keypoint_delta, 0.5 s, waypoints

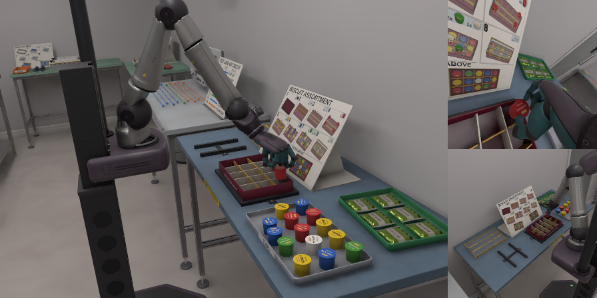R 142 528 1244, 9 100 0, 87 -8 -48, 21, tips 17 21 107, 17 71 108, 6 44 65, -10 41 58, -21 41 52. Base. Camera 1460, -3 34 94, 100 7 0

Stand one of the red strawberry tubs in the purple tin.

R499521499516499497490501512t500504499i500496498m500500500r500500500l500500500
